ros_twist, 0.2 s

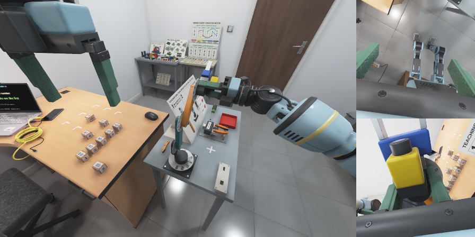R 651 -21 384, 32 95 0, 47 -15 -87, 36. L 379 207 480, 0 0 -100, 0 -100 0, 110. Base. Camera 205 12 586, 78 10 -62, 13 -99 0

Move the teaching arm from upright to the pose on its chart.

right_twist: {linear: {x: 0.054, y: -0.036, z: -0.050}, angular: {x: 0.23, y: 0.70, z: -0.14}}
right_gripper: {position: 0.000}
left_twist: {linear: {x: 0.000, y: 0.000, z: 0.000}, angular: {x: 0.00, y: 0.00, z: 0.00}}
left_gripper: {position: 0.110}
cmd_vel: {linear: {x: 0.000, y: 0.000}, angular: {z: 0.00}}
